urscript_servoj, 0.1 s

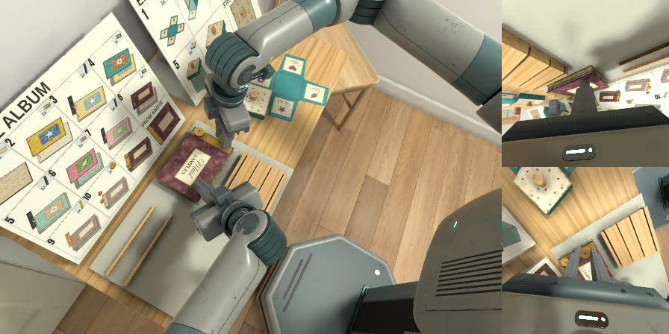R joints 88 23 -91 97 -92 88 -160, 608 -65 67, 0 0 -100, -81 59 0, 24. L joints 71 38 -91 132 -153 75 -106, 586 63 49, 65 -30 -70, 43 90 0, 0. Torso joints 641. Base. Camera 433 277 732, 11 -42 -90, -86 -50 13
servoj([1.5312, 0.4058, -1.5886, 1.6857, -1.6131, 1.5382, -2.7987]) # right
rq_move(208) # right
servoj([1.2476, 0.6664, -1.5956, 2.3029, -2.6721, 1.3118, -1.8432]) # left
rq_move(255) # left
set_torso([0.641])
set_base([0.000, 0.000, 0.0000])

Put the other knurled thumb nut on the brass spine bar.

servoj([1.5254, 0.4170, -1.5919, 1.6963, -1.6180, 1.5346, -2.8023]) # right
rq_move(254) # right
servoj([1.2461, 0.6655, -1.5984, 2.2962, -2.6643, 1.3088, -1.8458]) # left
rq_move(254) # left
